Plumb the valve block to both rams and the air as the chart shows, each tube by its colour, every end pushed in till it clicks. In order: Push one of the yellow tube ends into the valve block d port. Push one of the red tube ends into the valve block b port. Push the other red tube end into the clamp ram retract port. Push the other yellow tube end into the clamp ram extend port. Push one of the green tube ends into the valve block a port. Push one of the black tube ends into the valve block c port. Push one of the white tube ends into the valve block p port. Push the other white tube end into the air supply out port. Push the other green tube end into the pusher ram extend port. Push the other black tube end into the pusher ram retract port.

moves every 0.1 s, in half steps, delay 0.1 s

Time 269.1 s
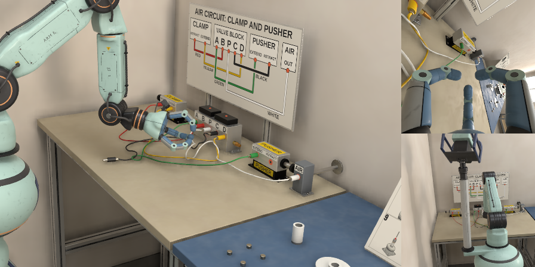C520 R497642634596525484498452412028t500478632i519511632m481511633e428539637

R432502515503540508500
R432504515505540511500
R434504515505540513500
R436504515507538513500
R438506516509538513500
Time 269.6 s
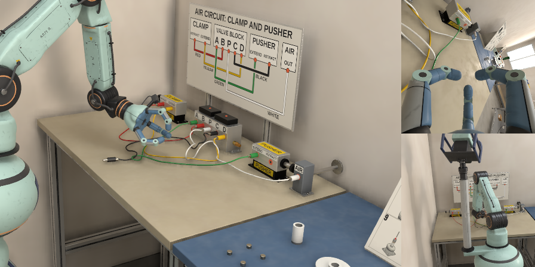C520 R478642637582533453471453417028t500478632i519511632m481511633e416537647

R438506516511538513500
R438506516512536515500
R440506514514536516500
R442506512515536514500
R442508512515534512500
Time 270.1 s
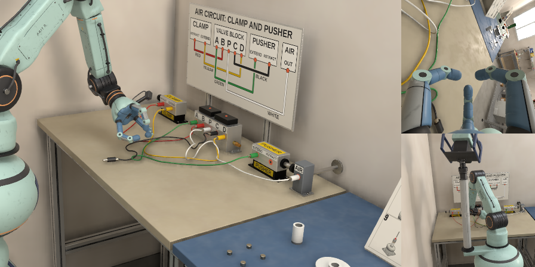C520 R461644639558548434450456425028t500478632i519511632m481511633e409534649

R444508512517534512500
R446508512519534512500
R446508512521534510500
R445510510521534510500
R445512510521534508500
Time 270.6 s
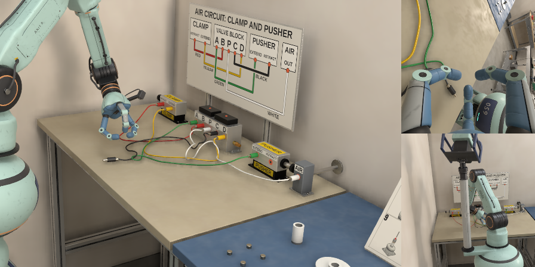C520 R445646642532563429433462436028t500478632i519511632m481511633e406530648

R447514510523534506500
R449516509523534506500
R451522509521530506500
R457528508518526504500
R473520505512516501500
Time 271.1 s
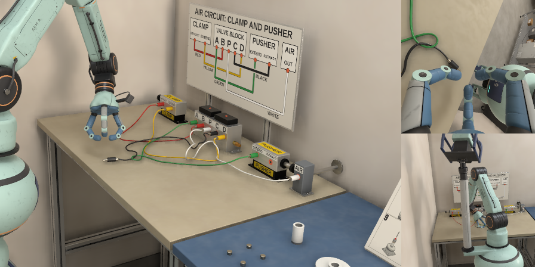C520 R430651644508578438418469451028t500478632i519511632m481511633e405526644

hold
hold
hold
R495518489
R492534481
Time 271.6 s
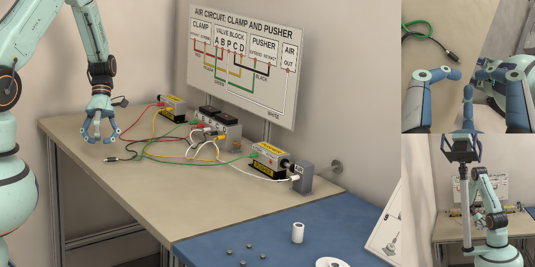C520 R426653645503581442415471456028t500478632i519511632m481511633e405526643

R490540479
R490538481
R494534485
R497530492
R497518488
